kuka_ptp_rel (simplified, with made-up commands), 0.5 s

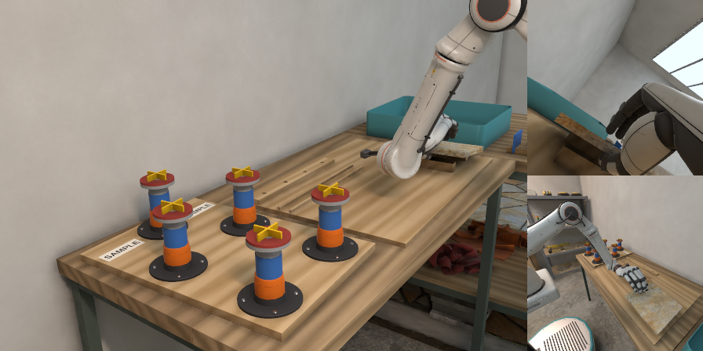R joints 14 54 102 117 -109 11, 549 -415 916, -9 -83 -56, -7 -55 83, 36, tips 21 28 177, 30 83 178, 6 86 178, -18 87 173, -39 89 155. Torso joints 541. Base. Camera 241 1080 1355, 47 -81 -34, -87 -49 -4

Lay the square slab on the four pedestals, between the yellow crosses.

PTP_REL {A1 2.66, A2 -10.16, A3 3.52, A4 -3.84, A5 11.44, A6 -12.05}
GRIP(14.8)
SET_index({index_x 0.0, index_y -7.9, index_z -0.4})
SET_middle({middle_x 0.0, middle_y -7.9, middle_z 0.1})
SET_ring({ring_x 0.0, ring_y -7.9, ring_z 0.1})
SET_little({little_x 0.7, little_y -9.1, little_z 0.1})
